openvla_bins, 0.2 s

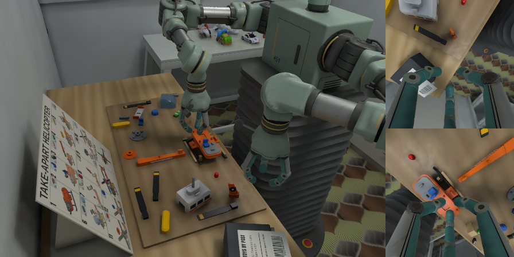R 9 -1 987, -1 81 59, -67 -44 60, 20, tips 0 -18 146, 16 9 147, -16 9 146. L 178 119 744, -2 81 58, 21 -57 80, 38, tips 0 27 147, 23 -14 147, -23 -13 147. Base. Camera 686, 2 -81 -58

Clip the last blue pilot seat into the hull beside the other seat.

102 119 148 127 162 152 37 128 128 128 128 128 128 128 128 128 128 128 128 128 128 128 69 128 128 128 128 128 128 128 128 128 128 128 128
